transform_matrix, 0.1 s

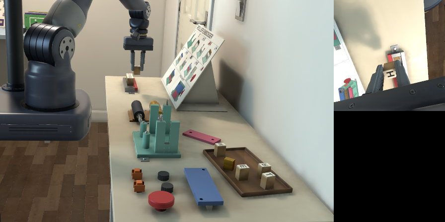R 354 433 104, 0 -1 -100, -100 -6 0, 25. Base. Camera 178 -1232 490, 17 93 -32, 98 -16 7
matrix: 0.060 -0.998 0.003 0.354 -0.998 -0.060 -0.007 0.433 0.007 -0.002 -1.000 0.104; gripper: 0.025
base: 0.000 0.000 0.000

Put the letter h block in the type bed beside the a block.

matrix: -0.005 -1.000 0.000 0.341 -1.000 0.005 0.001 0.469 -0.001 0.000 -1.000 0.093; gripper: 0.001
